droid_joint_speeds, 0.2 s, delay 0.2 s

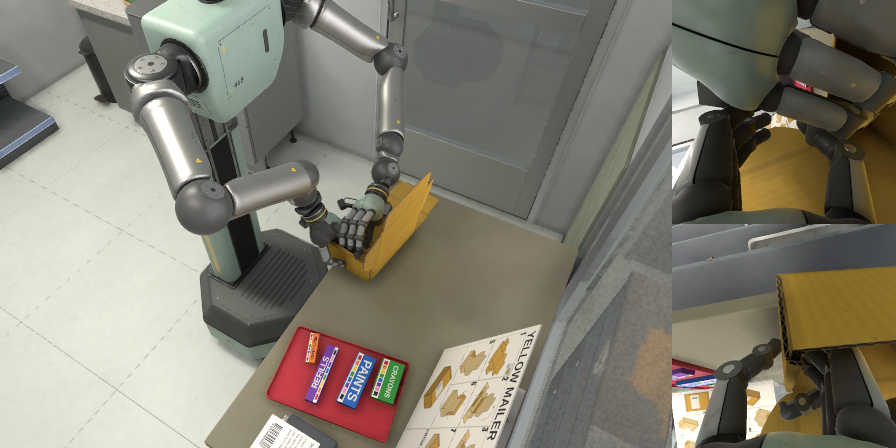R joints 85 38 -118 122 -56 -49 80, 488 -159 875, 50 1 -87, 7 100 6, 6, tips 0 -10 144, 23 13 145, 0 13 147, -23 12 146. L joints 55 27 -91 90 -3 13 37, 523 -166 958, 16 -97 -20, 26 23 -94, 29, tips 0 24 145, 23 -23 147, 0 -22 147, -23 -23 147. Torso joints 799. Base. Camera 888 -810 1934, -35 54 -77, 86 52 -3

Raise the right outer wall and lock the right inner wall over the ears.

[0.00, 0.01, 0.00, -0.01, 0.02, 0.01, -0.02, 1.00, 0.000, 0.000, 0.000, 0.000, 0.000, 0.000, 0.000, 0.000, 0.000, 0.000, 0.000, 0.000, -0.09, -0.06, -0.02, -0.19, 0.05, 0.12, -0.08, 0.77, 0.000, 0.000, 0.000, 0.000, 0.000, 0.000, 0.000, 0.000, 0.000, 0.000, 0.000, 0.000, -0.001, 0.000, 0.000, 0.00]
